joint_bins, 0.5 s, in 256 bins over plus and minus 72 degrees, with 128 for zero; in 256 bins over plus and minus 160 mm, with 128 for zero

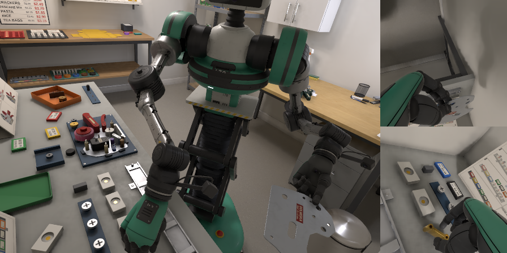R joints 71 -1 -73 46 32 -63 56, 658 30 27, 0 -1 -100, 100 -5 0, 8, tips 15 30 124, 16 63 125, 6 44 74, -10 40 66, -22 39 60. L joints -23 16 31 134 55 -60 164, 431 350 126, 98 -16 9, -6 19 98, 0, tips 16 -42 124, 24 -53 125, 7 -53 125, -10 -43 56, -22 -42 51. Torso joints 302. Base. Camera 915 179 537, -82 -27 -51, -37 92 10

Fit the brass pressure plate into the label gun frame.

127 127 128 126 127 130 128 15 128 131 128 128 126 128 128 128 128 128 128 128 128 128 128 128 128 128 128 128 128 128 0 128 128 128 128 128 128 128 128 128 128 128 128 128 128 128 128 128 128 128
